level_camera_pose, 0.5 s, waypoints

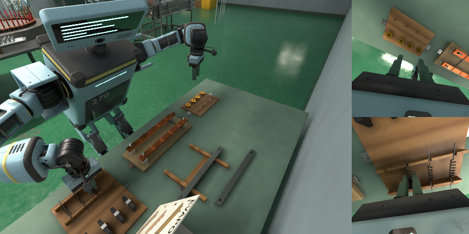R -327 650 359, 0 100 0, -63 0 -78, 11. L 99 490 925, 0 100 0, -40 0 -92, 40. Base. Camera 674, -1 65 76, 100 2 0
R418662340500600500437500422011 L525622481500600500460500408040 B500500500

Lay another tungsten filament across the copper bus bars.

R420648342500600500437500422010 L525623481
